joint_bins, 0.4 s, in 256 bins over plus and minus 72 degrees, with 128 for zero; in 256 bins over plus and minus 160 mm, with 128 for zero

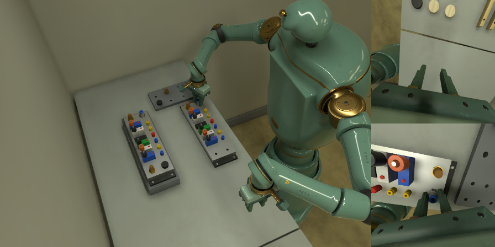R joints 56 57 -61 119 105 -115 64, 415 -267 848, 0 0 -100, 50 -87 0, 25. L joints 78 73 -61 116 132 -125 2, 424 367 982, 0 0 -100, 99 11 0, 36. Torso joints 291. Camera 722 759 1920, -15 -64 -75, -96 28 -5

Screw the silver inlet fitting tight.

131 130 123 128 127 133 200 0 128 128 128 128 128 128 128 83 127
